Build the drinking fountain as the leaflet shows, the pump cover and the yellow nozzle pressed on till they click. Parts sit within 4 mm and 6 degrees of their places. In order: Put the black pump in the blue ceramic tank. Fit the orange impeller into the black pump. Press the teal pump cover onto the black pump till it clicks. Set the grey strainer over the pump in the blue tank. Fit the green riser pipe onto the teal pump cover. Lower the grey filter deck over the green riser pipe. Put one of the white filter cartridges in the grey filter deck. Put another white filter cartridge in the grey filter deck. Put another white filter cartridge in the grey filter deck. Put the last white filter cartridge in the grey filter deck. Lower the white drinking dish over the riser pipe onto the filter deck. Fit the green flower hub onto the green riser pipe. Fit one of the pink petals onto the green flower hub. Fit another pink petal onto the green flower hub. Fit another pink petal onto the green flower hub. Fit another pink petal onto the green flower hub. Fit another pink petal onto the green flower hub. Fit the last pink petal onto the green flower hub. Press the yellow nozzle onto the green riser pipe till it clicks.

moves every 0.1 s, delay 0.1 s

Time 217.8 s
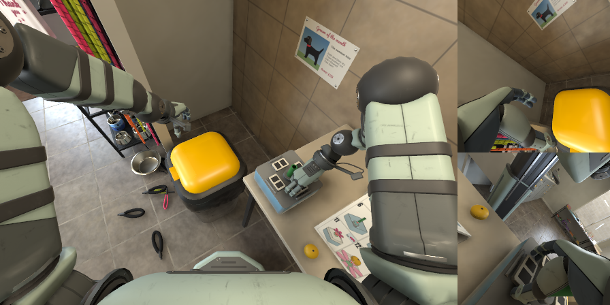C558 R560652311500600500411500454064t513501605i520577605m505577605r492535551e561548305 L464625355500600500479500402064t513499605i520422605m505423605r492466556e443520289 E500557

R500469499r500499504
R500458499
R505454503500503500500
R514455509499509500500
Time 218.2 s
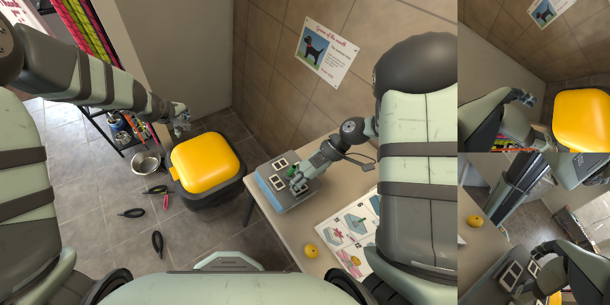C558 R561637312500600500411500455064t513501605i520577605m506577605r492534555e559538301 L464625354500600500479500402064t513499605i520422605m505423605r492466556e443520289 E500557

R522467516499514500500
R528485520500516500500
R531498522500518500500
R530504523500519500500
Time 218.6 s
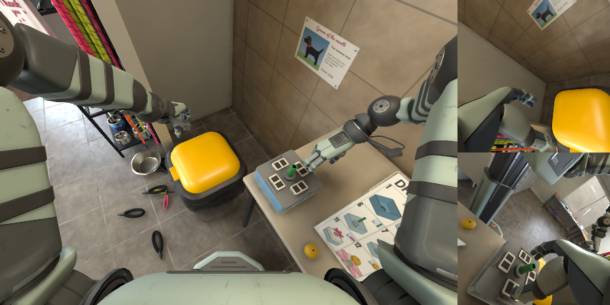C558 R571625320500600500403500475064t513501605i520577605m506577605r492534555e570530294 L464625355500600500479500402064t513499605i520422605m505423605r492466556e443520290 E500557

R530505523500519500500
R529505522501518500500
R529505522501518500500
R529505522501519500500
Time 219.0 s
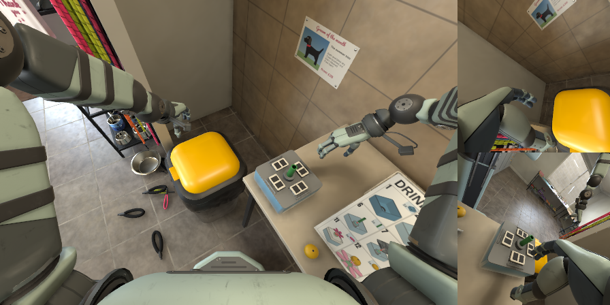C558 R585628329500600499400500503064t513501605i520577605m506577605r492534555e584536292 L464625355500600500479500402064t513499605i520422605m505423605r492466556e443520289 E500557

R530506522500519500500
R529505522500518500500
R529505521501519500500
R529505517501519499500
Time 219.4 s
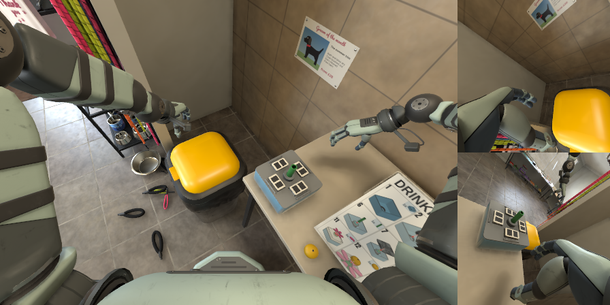C558 R598631340499600499405500531064t513501605i520577605m506577605r492534555e596544289 L464625355500600500479500402064t513499605i520422605m505423605r492466556e443520289 E500557

R528505511500518499500
R527505504500518500500
R527505494501518500500
R528505486501519500500
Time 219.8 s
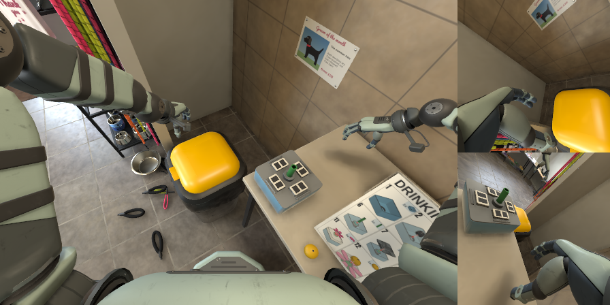C558 R612634343500600499418500557064t513501605i520577605m506577605r492534555e603550285 L464625354500600500479500402064t513499605i520422605m505423605r492466556e443520289 E500557

R527505480500519500500
R526505475500518500500
R526506473500518499500
R526506473500518499500
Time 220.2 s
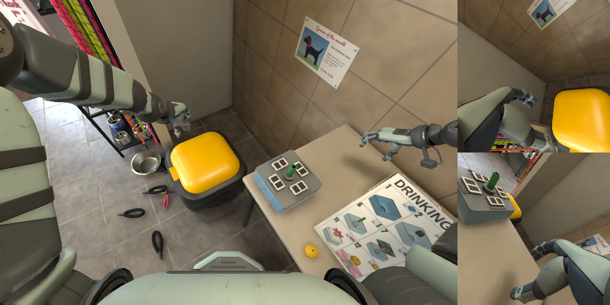C558 R624637334499600500438500578064t513501605i520577605m506577605r492534555e607547279 L464625355500600500479500402064t513499605i520422605m505423605r492466556e443520290 E500557

R526505473500518500500
R526505473500518500500
R527506472500519500500
R527505472500519500500
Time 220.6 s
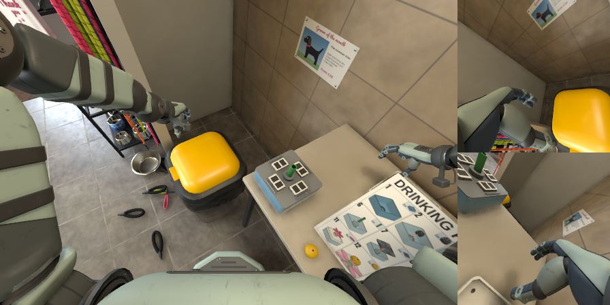C558 R636640323500600500462500592064t513501605i520577605m506577605r492534555e611544273 L464625355500600500479500402064t513499605i520422605m505423605r492466556e443520290 E500557

R526506473500518500500
R527508473500518500500
R525513475500517500500
R522521477500515500500
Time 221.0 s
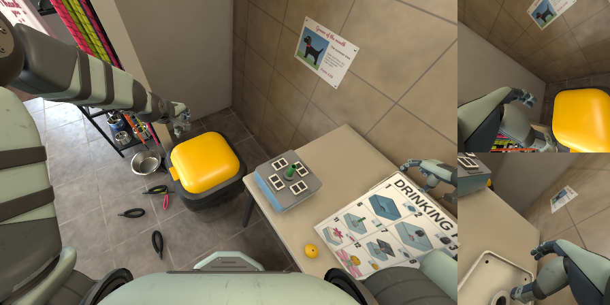C558 R648644311499600500489500599064t513501605i520577605m506577605r492534555e615544266 L464625355500600500479500402064t513499605i520422605m505423605r492466556e443520290 E500557

R516525483500511499500
R507524492500506499500
R501517498
R499507499500500500500
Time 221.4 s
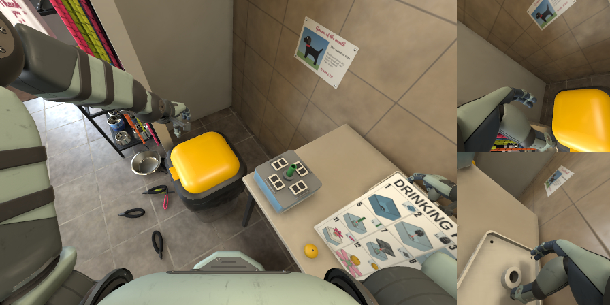C558 R653654305500600500503500600064t513501605i520577605m506577605r492534555e619551262 L464625355500600500479500402064t513499605i520422605m505423605r492466556e443520290 E500557

hold
hold
hold
hold
hold
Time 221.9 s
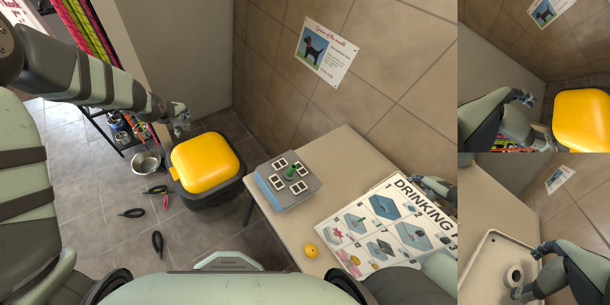C558 R654655305500600500503500600064t513501605i520577605m506577605r492534555e620553262 L464625355500600500479500402064t513499605i520422605m505423605r492466556e443520290 E500557

R498498500
hold
hold
hold
R500506498t499503500i500497500m500498500
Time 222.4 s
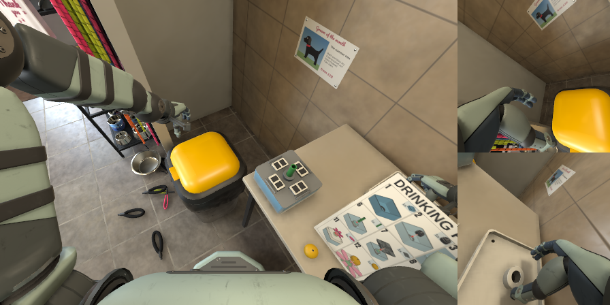C558 R653655305500600500503500600064t513501605i520577605m506577605r492534555e620553262 L464625355500600500479500402064t513499605i520422605m505423605r492466556e443520290 E500557

R501513497t500503500
R501517496t500509500i500495500m500495499r500500499
R500519497500500499500t500501500i500499500m500499500r500499500
R500517498
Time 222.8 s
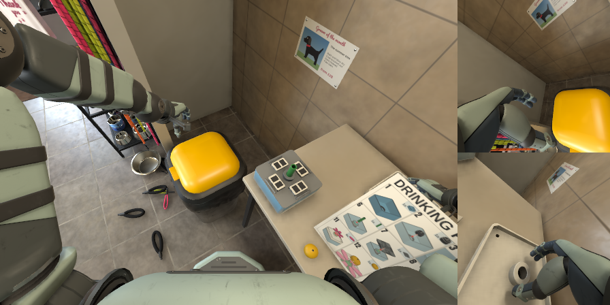C558 R654662305500600500503500600055t513506605i520573605m506574605r492534555e621558261 L464625355500600500479500402064t513499605i520422605m505423605r492466556e443520290 E500557

R500512498r500500501
R499505499i500501500
hold
R499499499
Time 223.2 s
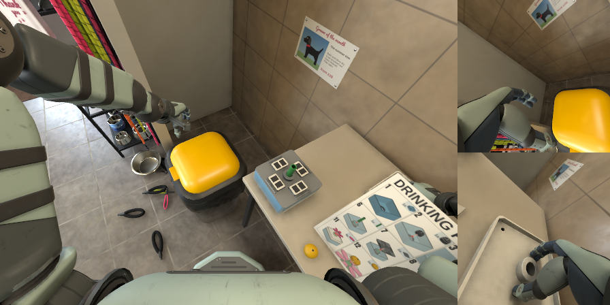C558 R654666304501600500503500600058t513504605i520574605m506574605r492534556e622563260 L464625355500600500479500402064t513499605i520422605m505423605r492466556e443520290 E500557

hold
Rt500501500i500498500m500498500
Rt500504500i500494500m500495500
Rt500508500i500491500m500491500
Rt500511500i500489500m500489500
Rt500511500i500495500m500495500
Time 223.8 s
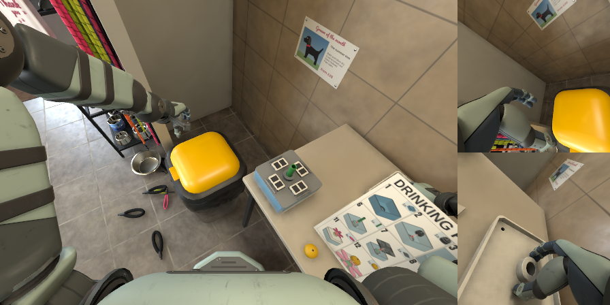C558 R654667304501600500503500600050t513507605i520569605m506570605r492534556e622563260 L464625355500600500479500402064t513499605i520422605m505423605r492466556e443520290 E500557

Rt500503500i500495500m500495500
Rt500499500i500499500m500499500
Rt500507499i500495500m500495499r500500499
Rt501519496i499491499m499492498r500500497
Rt502525493i499488497m499488496
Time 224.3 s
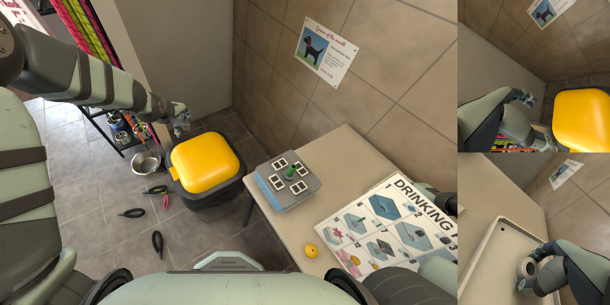C558 R654666304501600500503500600035t513515605i520562605m506562605r492534555e622563260 L464625355500600500479500402064t513499605i520422605m505423605r492466556e443520290 E500557

R498497499
R497487500500499500500t502525493i499485497m500486496r500500498
R495476504500498500500t502524493r500500498
R485471515500494500500t502523494i498486497r500500498
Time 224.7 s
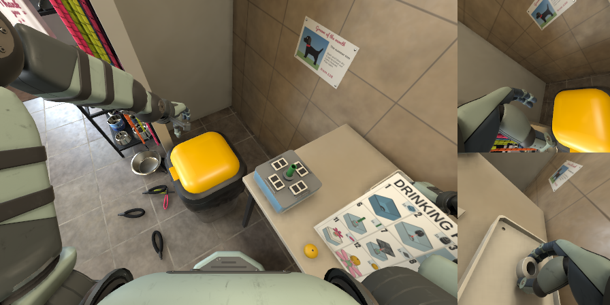C558 R654663305500600500502500600033t513516604i520561605m505561605r492534552e621561261 L464625355500600500479500402064t513499605i520422605m505423605r492466556e442520290 E500557

R475471525500488500500t501519495i498489497m500490497r500500498
R468472532500485500500t501515497i499492498m500492498r500500498
R466475535500484500500t501511498i499494499m500494498r500500498
R465477536500483500500t501509499i499496499m500495499r500501498
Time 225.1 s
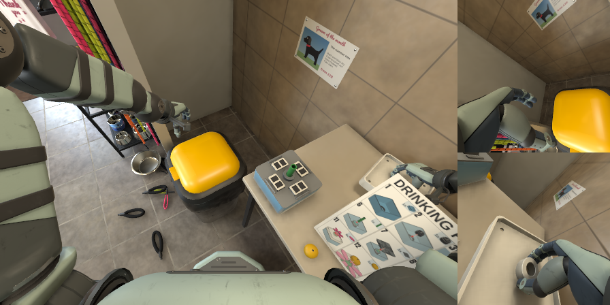C558 R643651317500600500484500599033t513515605i520561605m505561605r492534550e616551268 L464625355500600500479500402064t513499605i520422605m505423605r492466556e443520290 E500557

R465477536500483500500t501507499i499497499m500496499
R465476536500483500500t500506499m500497499
R465476536500483500500t500510498i500495499m500496498r500501500
R466476535500484500500t501515497i499493499m500493498
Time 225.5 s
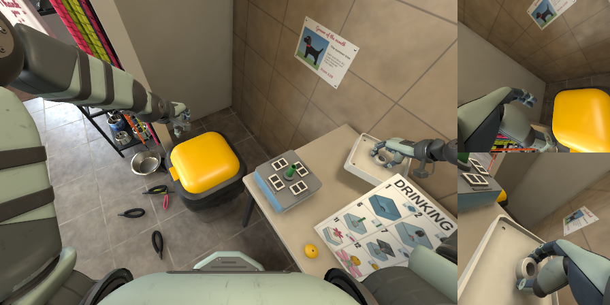C558 R629642334500600500459501591035t513514605i520561605m505561605r492535548e609546277 L464625355500600500479500402064t513499605i520422605m505423605r492466556e443520290 E500557

R465476534501484501500t502522495i499489498m500490497
R462475530501483501500t502526493i498487497m499487496r500500499
R459474522500482500500
R455473511500481499500t502524494i499488497m499488496r500501499
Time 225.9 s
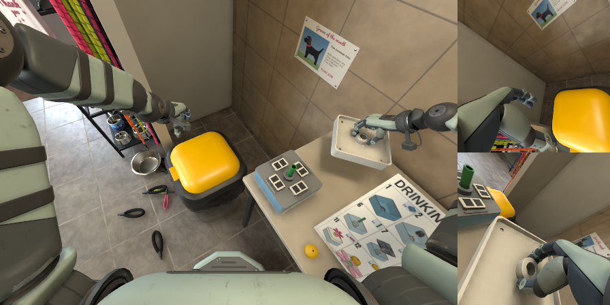C558 R613632348500600500437500577033t513515604i520560605m505561605r492536548e602545283 L464625354500600500479500402064t513499605i520422605m505423605r492466556e443520289 E500557

R452473500501481500500t502521495i499490498m500490497
R452475489501482500500t501519496i499491498m500491497
R453476482500483500500t501515497i499493499m501493498
R453476479500483500500t501512498i499494499m500494499
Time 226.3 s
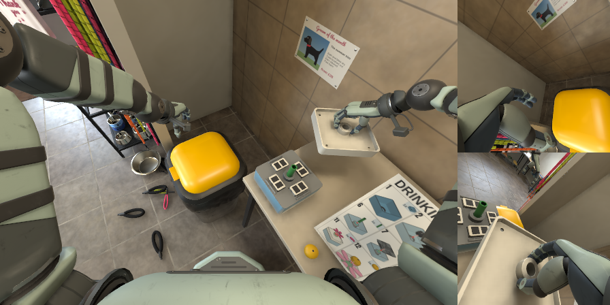C558 R593621348500600500418500557033t513515604i520560605m505561605r492537547e593536286 L464625354500600500479500402064t513499605i520422605m505423605r492466556e443520289 E500557

R453477478500483500500t501510498i500495499m500495499
R453478478500483500500t500509499
R452477478499483500500i499496499m500495499
R453478478499484500500t500512498i499494499m500494498e475480492
